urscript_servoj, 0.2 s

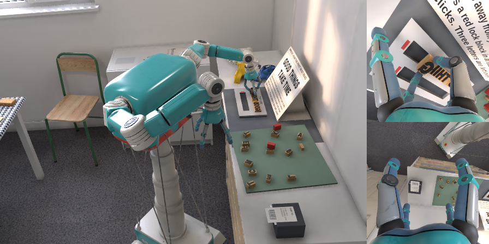R joints 99 53 -60 90 -72 110 154, 446 -183 440, -1 0 -100, 0 100 0, 126, tips 0 -73 123, 72 0 123, 0 72 123, -72 0 123. L joints -45 65 30 80 -96 64 -2, 135 752 60, 20 5 -98, 80 57 19, 35, tips 0 24 123, 90 0 114, 0 -25 123, -93 0 112. Torso joints 546. Base. Camera 1057 -1094 1288, -52 63 -58, 81 59 -8
servoj([1.7287, 0.9180, -1.0403, 1.5778, -1.2492, 1.9188, 2.6918]) # right
rq_move(0) # right
set_thumb([0.000, -0.073, 0.123]) # right
set_index([0.072, 0.000, 0.123]) # right
set_middle([0.000, 0.072, 0.123]) # right
set_ring([-0.072, 0.000, 0.123]) # right
servoj([-0.7845, 1.1368, 0.5321, 1.4047, -1.6829, 1.1143, -0.0348]) # left
rq_move(184) # left
set_thumb([0.000, 0.024, 0.123]) # left
set_index([0.090, 0.000, 0.114]) # left
set_middle([0.000, -0.025, 0.123]) # left
set_ring([-0.093, 0.000, 0.112]) # left
set_torso([0.546])
set_base([0.000, 0.000, 0.0000])

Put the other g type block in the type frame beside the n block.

servoj([-0.7815, 1.1342, 0.5267, 1.4027, -1.6858, 1.1105, -0.0374]) # left
rq_move(214) # left
set_thumb([0.000, 0.022, 0.122]) # left
set_index([0.090, 0.000, 0.113]) # left
set_middle([0.000, -0.022, 0.122]) # left
set_ring([-0.094, 0.000, 0.111]) # left
set_base([0.000, 0.000, -0.0004])
